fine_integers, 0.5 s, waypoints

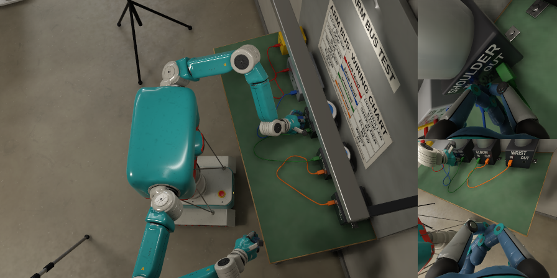R 385 -367 182, 43 61 -67, -2 -74 -68, 19, tips 0 9 111, -18 0 73, 0 41 123, 13 0 96. L 588 130 34, 69 35 -64, 34 -93 -15, 19, tips 0 -9 111, -17 0 74, 0 -42 123, 13 0 96. Base. Camera 392 -515 1577, -13 34 -93, 99 4 -12
38509,-36700,18234,-23520,2257,-5223,1908,0,901,11070,-1758,0,7336,0,4149,12318,1296,0,9576,58777,13004,3359,-25857,-3631,-11622,1928,0,-945,11052,-1736,0,7386,0,-4214,12324,1308,0,9595,0,0,0

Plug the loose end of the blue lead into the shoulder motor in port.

38503,-36707,18208,-23465,2299,-5190,346,0,2306,9239,-1722,0,7954,0,4142,12324,1442,0,9729,57724,12565,3246,-25521,-4183,-10105,434,0,-2449,8980,-1715,0,7971,0,-4162,12318,1424,0,9733,-3,1,-4
